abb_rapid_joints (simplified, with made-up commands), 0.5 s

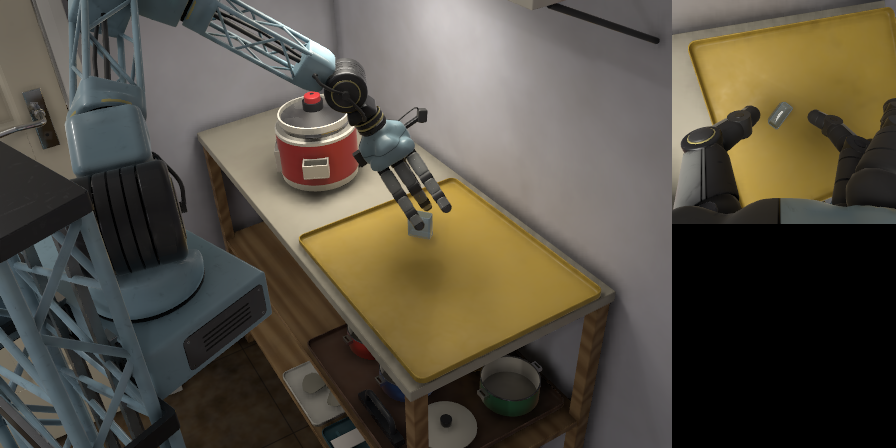R joints -59 65 -62 118 75 27 79, 690 6 112, 28 -37 -88, -62 -77 13, 65, tips 0 -45 176, 30 124 157, 0 44 178, -30 125 157. Torso joints 584. Camera -299 -736 949, 57 57 -59, 66 -75 -8
MoveAbsJ [-58.8,65.4,-62.2,118.4,75.2,27.2,79.5], v10, fine, tool0;
g_MoveTo 65.5;
Set_thumb [0.0,-45.2,175.9];
Set_index [30.3,124.5,156.7];
Set_middle [0.0,43.6,177.6];
Set_ring [-30.3,124.8,156.7];
Set_torso [583.7];

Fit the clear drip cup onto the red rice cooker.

MoveAbsJ [-50.3,55.4,-53.6,121.3,87.0,22.3,41.4], v80, fine, tool0;
g_MoveTo 66.1;
Set_thumb [0.0,-45.1,175.9];
Set_index [30.3,124.5,156.6];
Set_middle [0.0,44.0,177.7];
Set_ring [-30.3,124.9,156.7];
